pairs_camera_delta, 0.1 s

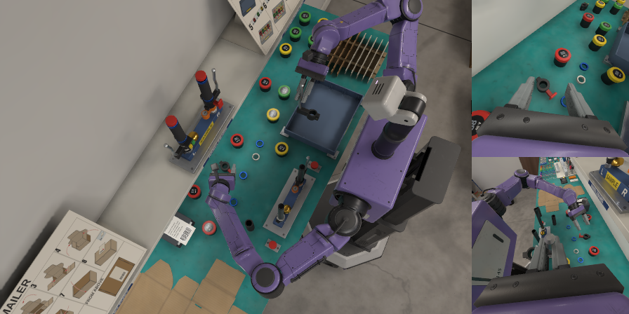R 215 -195 1272, -33 90 28, -89 -40 24, 13. L -43 45 1533, 9 -50 86, 99 0 -11, 62. Base. Camera 1556, -10 -34 -94

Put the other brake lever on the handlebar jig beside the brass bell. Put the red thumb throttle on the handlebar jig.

R: position x=+0 y=+0 z=+0 grip=-13 | L: position x=+0 y=-5 z=+2 rotation rx=-0.2 ry=-2.9 rz=-8.5 | base forward=+0 left=+0 turn_left=+0.0
